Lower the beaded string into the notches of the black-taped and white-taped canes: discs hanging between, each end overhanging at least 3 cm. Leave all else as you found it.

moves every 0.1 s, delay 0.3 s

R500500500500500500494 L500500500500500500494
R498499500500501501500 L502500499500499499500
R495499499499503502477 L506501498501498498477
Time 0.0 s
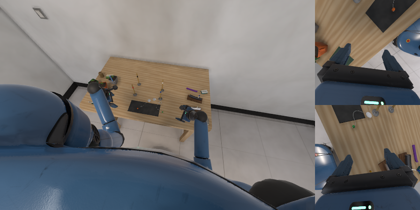C560 R545690344466579551539462584094e558652234 L416679362510597523538518409094e444649281

R490498499497506503500 L512503496501497495500
R485498499495510505472 L519505494502496492468
R481498499494513507500 L524507493502494490500
R478499500494513508477 L527508493502493490477
R477500501494513508500 L528509493502494489500
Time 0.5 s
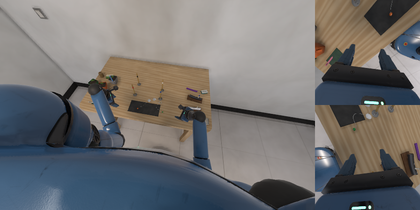C560 R542690343467579551547467582064e557652234 L420680361514596525543517411064e444650279

R478501501494514508488 L529511494502494489487
R477503502494514508500 L529512495502494489500
R476504503494514508500 L529512495501494488500
R478504503495513507500 L527512495501494489500
R480504503495511506500 L525512496501495491500
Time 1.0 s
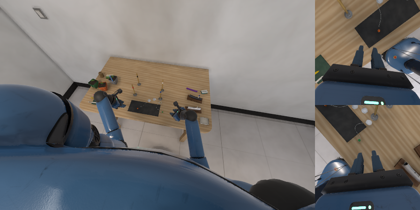C560 R530690344468581550570484570027e557652235 L435685357529590531556510418026e449651270

R485503503496508505500 L520510497500497493500
R490503502498505503500 L513506499500498495500
R495501501499503502500 L507503499
R498500500
hold
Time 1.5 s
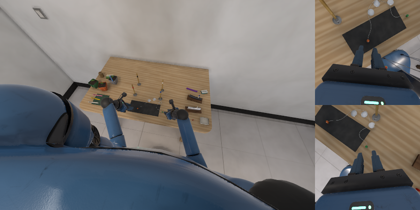C560 R519692345469582549584499554027e556652239 L448691355541584535564501423026e453652262

hold
R500501501 L500501501
R497506504 L503506504500500499500
R494512509 L508513508
R492519513 L512520511
R491524515 L514524513
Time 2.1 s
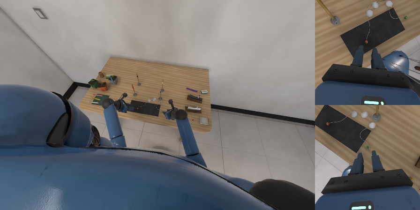C560 R518693346469581549585500553027e555652239 L449692355542583536564500423026e454652261

R491523515 L513523512
R492520513 L511520511
R493517510 L509517508
R494513508 L508513506
R496509505 L505509504
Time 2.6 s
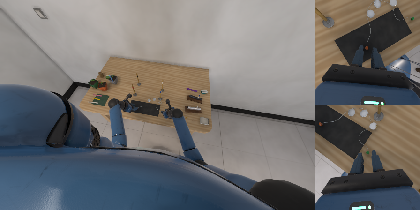C560 R514703352469582549585500553027e553651247 L455703361543583535564499423026e453652264

R498505503 L502505502
R500502501 L501502501
L501500500
hold
R500500500500500499473 L500499500500499500474
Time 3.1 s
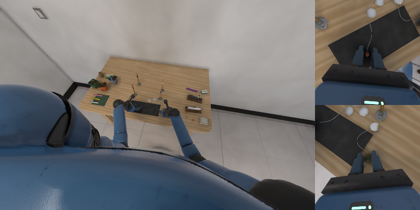C560 R511710356469582549585500553027e551649252 L459710364543583535564499423026e452652266

L500499500
R499499500500500500500
hold
R500500499
hold
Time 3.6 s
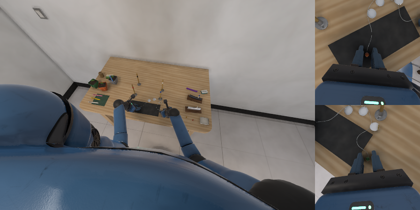C560 R511710357470582549585499553027e551649252 L459710365543583536565500424026e452652266

hold
hold
hold
R500496502 L499496502
R499490505 L498490506
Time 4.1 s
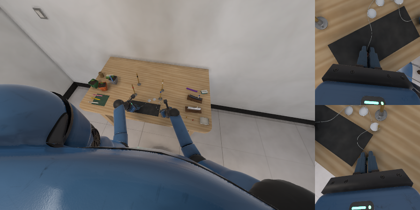C560 R511710356470582549585500553010e551649252 L459710364543583536565500424010e452652266

R498477512 L495478513501500500500
R498466517 L491468519502500501500
R503461517 L484462525502500502500
R508460514501499501500 L479461528502500502500
R512461511 L476462529503500502500
R515462509 L476463530504500502500
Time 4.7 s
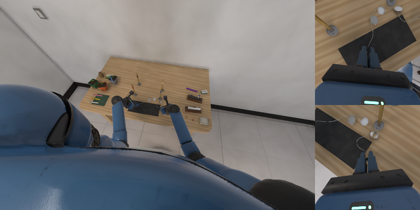C560 R510701361470582549585500553010e550649256 L456701370542583537565501424010e451651270

R516463507 L476463530504499502500
R516463505500499500500 L476463530503499502500
R516461504501499501500 L478461529503499502500
R516460507 L482460529504499502500
R514465518 L488465535504499502500
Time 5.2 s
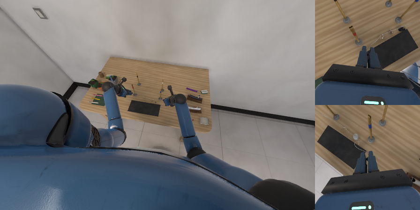C560 R517680367468581550584500554010e551647261 L444680386539582542565508425010e445648286

R512472532 L493473542504500502500
R510484544501499500500 L498483549504500502500
R508493550 L501492553504499502500
R507500551501499501500 L502500554505499503500
R508505550 L503505551505499503500
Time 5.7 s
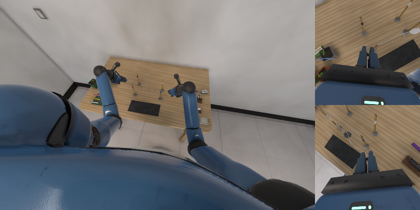C560 R525660376467580550584500555010e553642272 L435661405536580548565515426010e439639305

R507510542 L502510543
R505513533 L502513534502499501500
R503514522 L501514523502499501500
R502512514 L500513514
R501509507 L500509507
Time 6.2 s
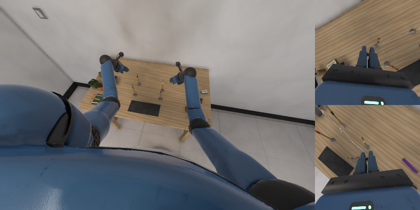C560 R529661401465579550583501556010e554627293 L436661432532578553565522428010e437624324

R500506503501500500500 L500505503
L499504503
hold
hold
hold
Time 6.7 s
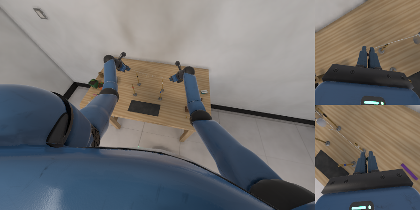C560 R530667410465579551583500556010e554621300 L436667440531578555566524428010e436617331

hold
hold
hold
R500499499 L500500499
hold
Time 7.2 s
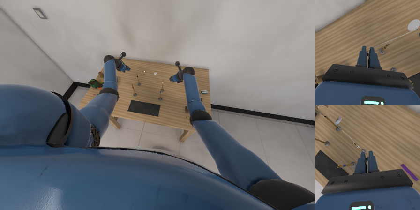C560 R530667409465579551583500556010e554621300 L436667440531578555566524428010e437617331

L500499499
hold
hold
hold
hold
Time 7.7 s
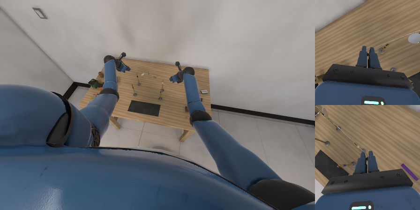C560 R530667409465579551583500556010e554621299 L436667440531578555566524428010e437617330

hold
hold
hold
hold
hold
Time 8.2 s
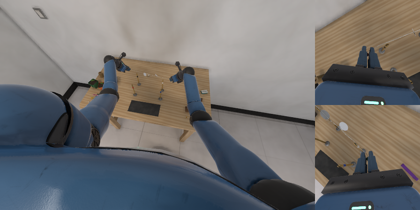C560 R530667409465579551583500556010e554621299 L436667440531578555566524428010e437617330

hold
hold
hold
hold
hold
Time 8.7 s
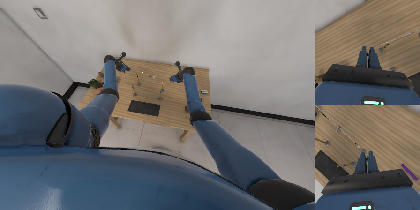C560 R530667409465579551583500556010e554621300 L436667440531578555566524428010e437617330

hold
hold
hold
hold
hold
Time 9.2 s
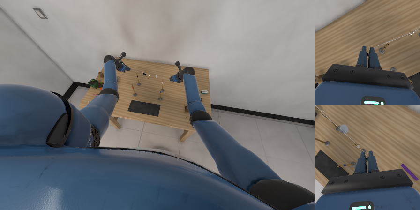C560 R530667409465579551583500556010e554621299 L436667440531578555566524428010e437617330

hold
hold
hold
hold
hold
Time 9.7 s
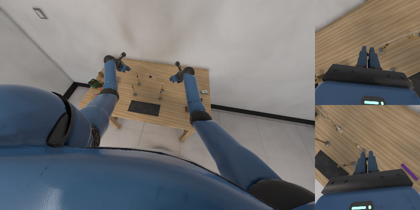C560 R530667409465579551583500556010e554621299 L436667440531578555566524428010e437617330

hold
hold
hold
hold
hold
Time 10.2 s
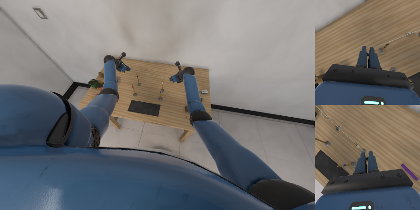C560 R530667409465579551583500556010e554621299 L436667440531578555566524428010e437617330

hold
hold
hold
hold
hold
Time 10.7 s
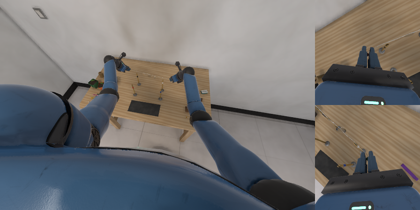C560 R530667409465579551583500556010e554621299 L436667440531578555566524428010e437617330

hold
hold
hold
hold
hold
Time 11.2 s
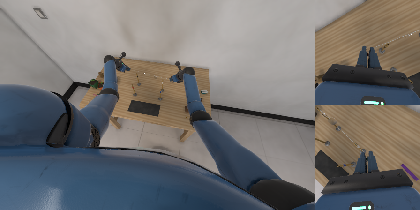C560 R530667409465579551583500556010e554621299 L436667440531578555566524428010e437617330

hold
hold
hold
hold
hold
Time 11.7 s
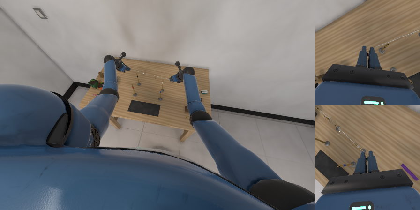C560 R530667409465579551583500556010e554621299 L436667440531578555566524428010e437617330

hold
hold
hold
hold
hold
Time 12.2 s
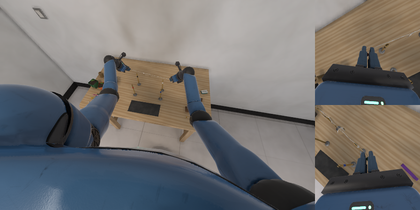C560 R530667409465579551583500556010e554621299 L436667440531578555566524428010e437617330

hold
hold
hold
hold
hold
